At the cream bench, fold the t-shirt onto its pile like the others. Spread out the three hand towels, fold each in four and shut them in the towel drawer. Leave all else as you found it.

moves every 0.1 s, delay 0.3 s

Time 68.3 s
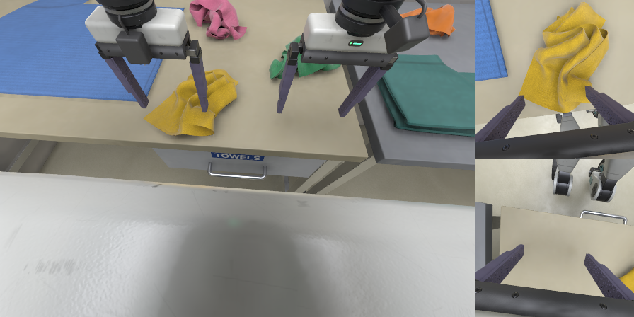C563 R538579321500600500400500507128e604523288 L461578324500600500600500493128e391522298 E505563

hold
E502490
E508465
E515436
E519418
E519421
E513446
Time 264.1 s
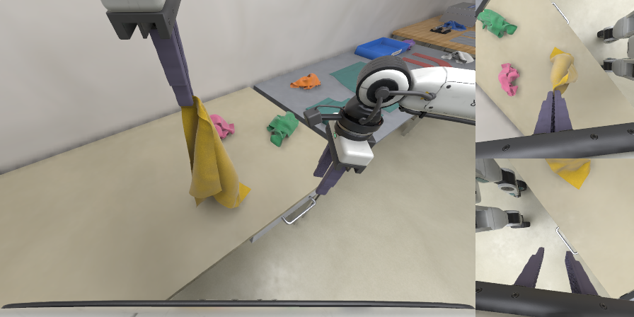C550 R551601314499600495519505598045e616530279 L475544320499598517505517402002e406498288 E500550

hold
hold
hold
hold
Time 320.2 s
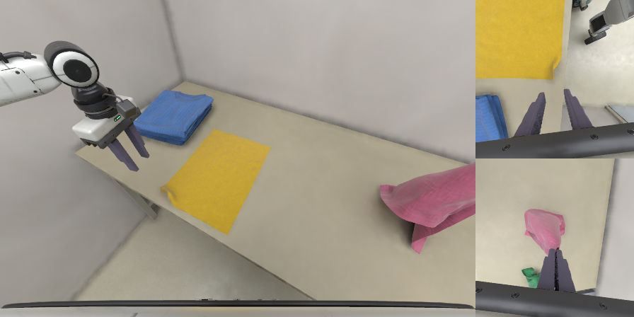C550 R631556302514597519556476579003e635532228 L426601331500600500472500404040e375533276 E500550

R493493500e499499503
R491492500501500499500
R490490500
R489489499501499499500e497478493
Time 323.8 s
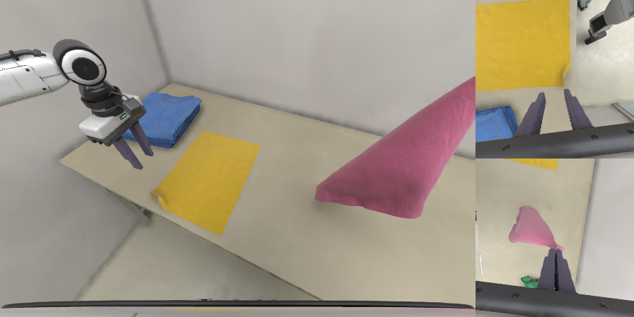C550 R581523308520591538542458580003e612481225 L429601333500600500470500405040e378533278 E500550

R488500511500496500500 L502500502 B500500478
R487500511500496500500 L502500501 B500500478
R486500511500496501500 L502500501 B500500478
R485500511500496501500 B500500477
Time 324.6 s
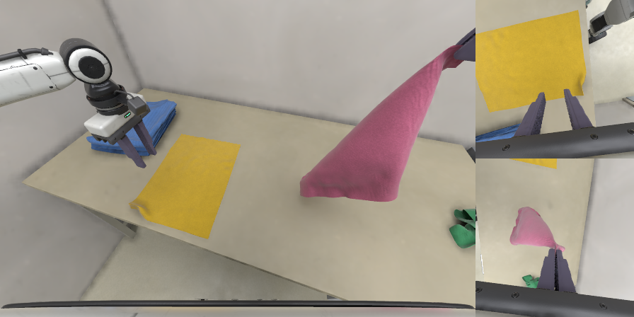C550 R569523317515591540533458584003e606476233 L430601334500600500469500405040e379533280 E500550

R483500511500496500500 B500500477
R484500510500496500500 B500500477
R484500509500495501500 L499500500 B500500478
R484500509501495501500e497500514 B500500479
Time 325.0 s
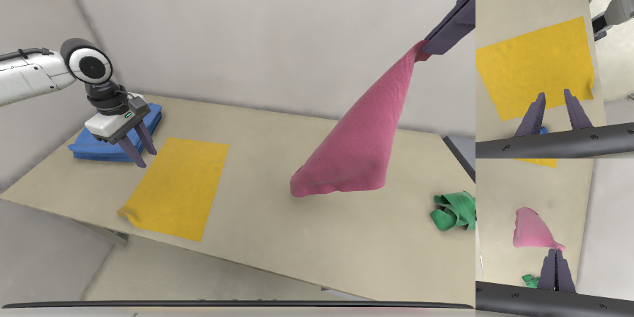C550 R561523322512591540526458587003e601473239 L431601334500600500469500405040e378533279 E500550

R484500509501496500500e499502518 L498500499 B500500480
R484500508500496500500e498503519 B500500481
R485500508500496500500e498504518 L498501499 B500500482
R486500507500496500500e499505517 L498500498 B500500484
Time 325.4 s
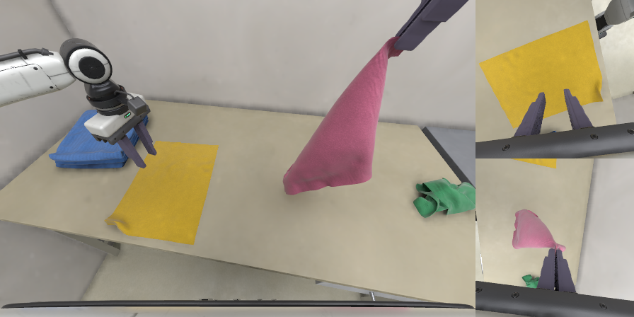C550 R554523326509591541520458588003e599473245 L430601334500600500469500405040e378533278 E500550

R486500506500496500500e499505516 L498500498500499500500 B500500485
R487500506500497501500e498504514 L497500499 B500500486
R489500505500497500500e498504513 L497500499 B500500488
R490499504501497500500e499504512 L497500498500499500500 B500500490
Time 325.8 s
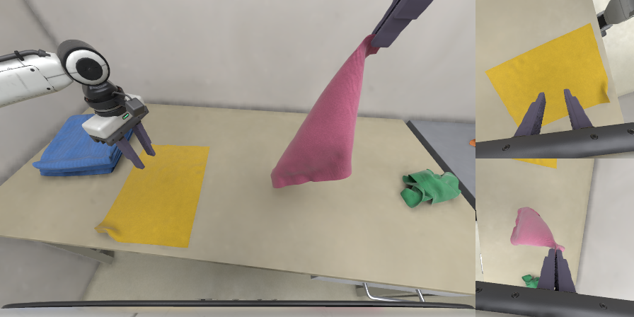C550 R548523329507591542515458589003e598475251 L429601333500600500470500405040e378533279 E500550

R490500504e499504511 L497500498 B500500492
R492500504500498500500e498503510 L497500498 B500500494
R493500503e497502507 L497500498500499500500 B500500495
R495500502500499500500e498501504 L497500498
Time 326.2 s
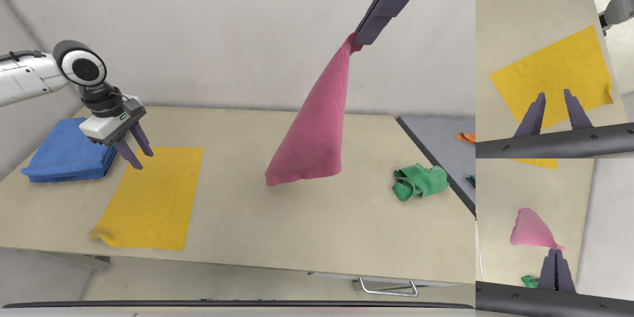C550 R543523331505590542512457590003e598476257 L428601333500600500471500404040e377533277 E500550

R496500501500499500500 L497500498
R497500501 L497499498500499500500
R497500501500499500500 L497500499
hold
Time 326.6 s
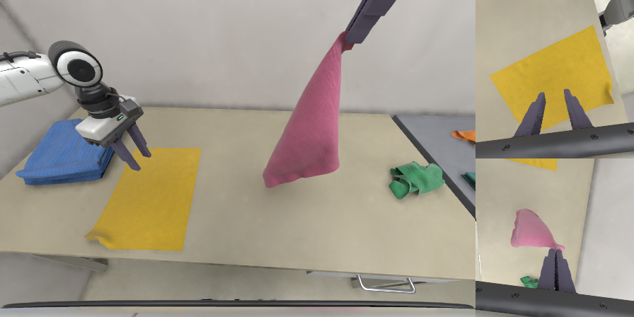C550 R541523332505591542509458590003e596477259 L426601332500600500472500404040e376533276 E500550

hold
hold
hold
hold
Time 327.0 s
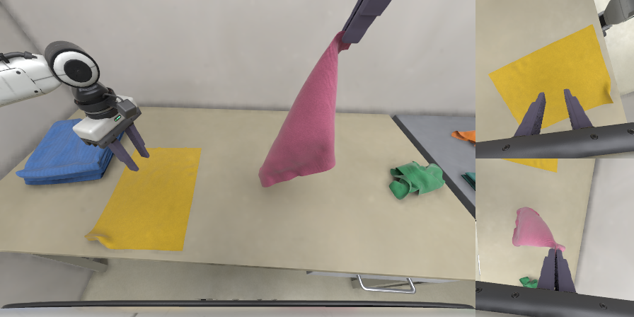C550 R540523332504591542509458590003e596477259 L426601332500600500473500404040e376533276 E500550

L501500500500500499500
L504499503499499493500
L508498505497498487500
L511498506496497484500
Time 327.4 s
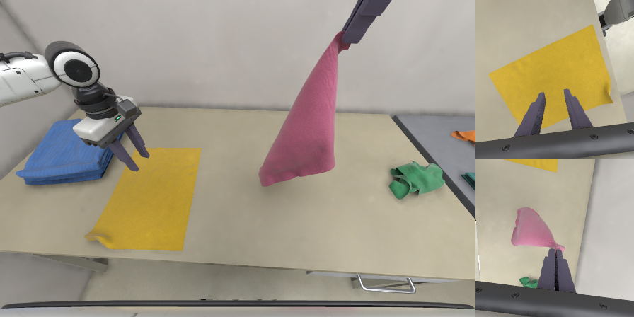C550 R540523332504591542509458590003e596477259 L426601332502600500473500404040e375533276 E500550

L513498507497497484500
L515497507497497484500
L515497506497497484500
L517497506497497484500
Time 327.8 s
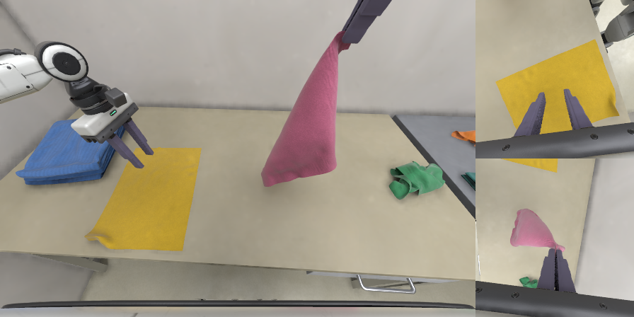C550 R540523332504591542509458590003e596477259 L432600335526597495477501403040e374536274 E500550

L518497506496497484500
L519497506496497484500
L519497506497497484500
L520497506497497484500
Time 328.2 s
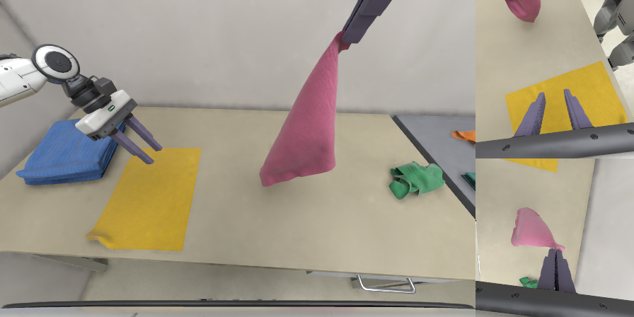C550 R540523332504591542509458590003e596477259 L439598337549587491482501402040e375540275 E500550

L521497506497498484500e504509504
L522497507497499484500
L523497506497501484500
L525497505497502484500
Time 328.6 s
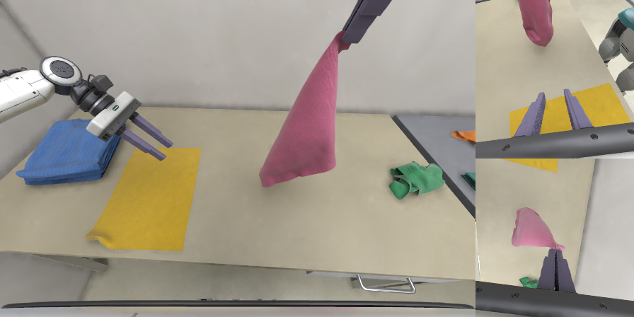C550 R540523332504591542509458590003e596477259 L448597340569572490485500401040e376544276 E500550

L527497505497503484500
L529497506497503484500
L531497506497503484500
L532497505497503484500
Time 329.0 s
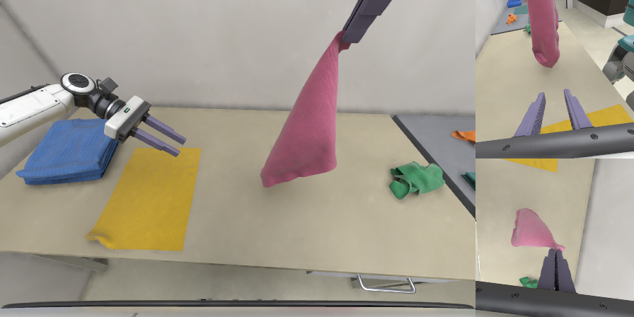C550 R540523332504591542509458590003e596477259 L458596342582555485482499402040e382551281 E500550

L534497505497503484500e529526513
L535496505497503484500e535530512
L533497505497502485500e536528510
L520499503498501491500
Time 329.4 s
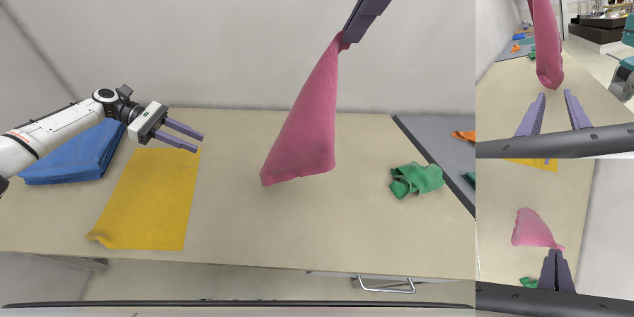C550 R540523332504591542509458590003e596477259 L473594345592532478477500403040e393561287 E500550

L507500500
L500499500
hold
hold
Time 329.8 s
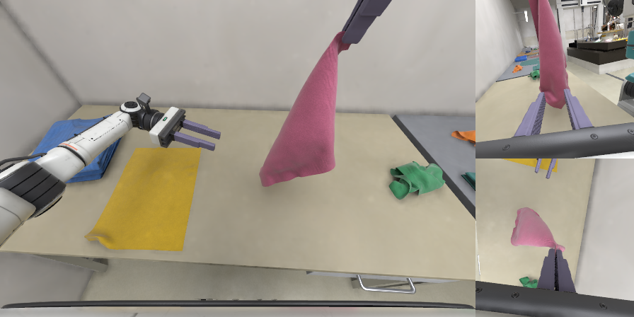C550 R540523332504591542509458590003e596477259 L482593346595517475475500403040e403569290 E500550

hold
hold
R500500500500507503500
R500500500501514506500e500501501
R500500500501516508500
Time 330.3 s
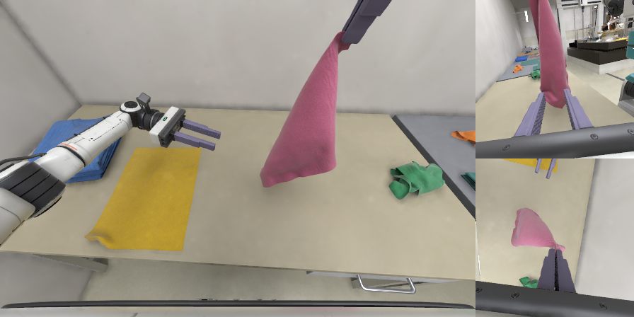C550 R540523332504591542509458590003e596477259 L482593346595518475475500403040e403569290 E500550

R500500500501516508500e501501501
R500499500501516507500
R500500500501516507500e500500500
R500500500501516508500
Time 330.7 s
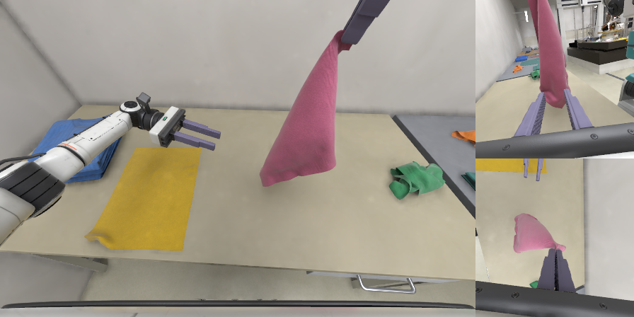C550 R540523332504591542537459584003e596477260 L482593346595518475475500403040e403569290 E500550

R500500500501516508500e501501501
R500499500501516507500
R500500500501516507500e500500501
R499500500501516508500
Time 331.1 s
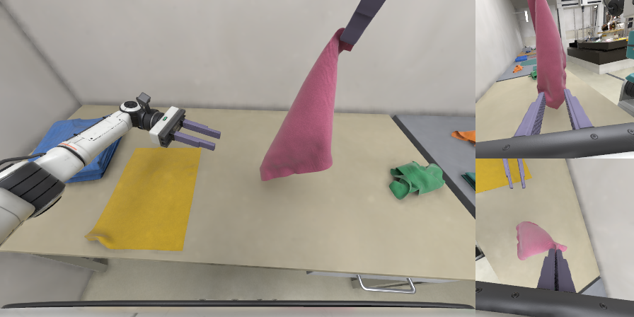C550 R540523332504591542561464571003e596477260 L482593346595518475475500403040e403569290 E500550

R500500500501516508500
R500500500501515507500e500501500
R500500500500515507500
R500500500500516508500e500501501
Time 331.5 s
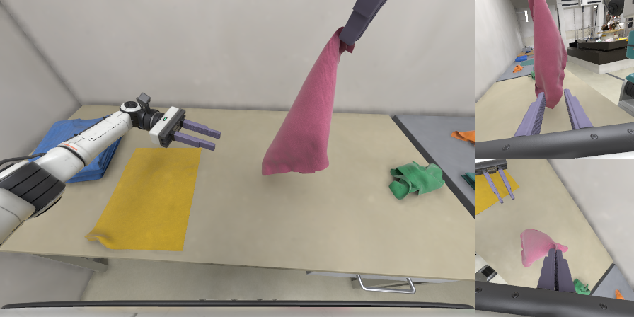C550 R540523332504590542578471555003e596477259 L482594346595518475475500403040e403569290 E500550

R500500500501516507500
R500500500501516507500e501500501
R500500500501516507500
R501500500501516507500e501501500
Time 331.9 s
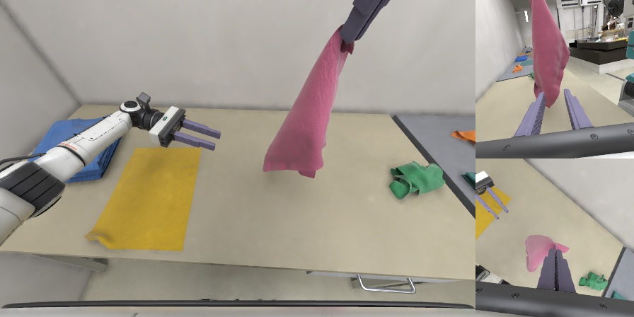C550 R540523332505591542593481531003e596477259 L482593346595518475475500403040e403569290 E500550

R500500499501516508500
R500500500501516508500e501501500
R500499500501516507500
R500500500501516507500e500500501
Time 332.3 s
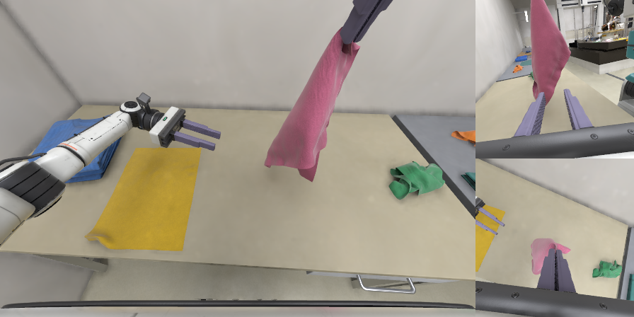C550 R540523332504591542599491509003e596477259 L482593346595518475475500403040e403569290 E500550

R499500500501516507500
R500500500501516508500e500501501
R500499500501516508500
R501500500500516507500e500501501
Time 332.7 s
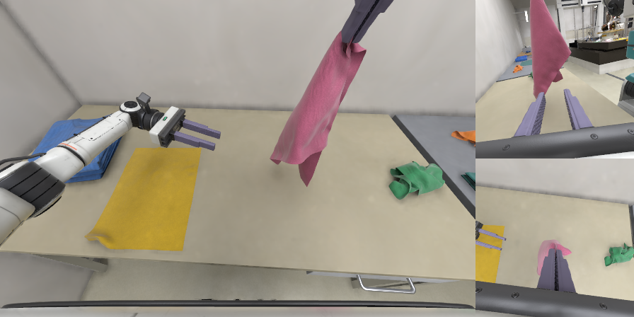C550 R540524332505591542599502484003e596477260 L482593346595518475475500403040e403569290 E500550

R500500500501515507500
R499501500501515507500e501500500
R500500500501516508500
R500500500501516508500e500500501
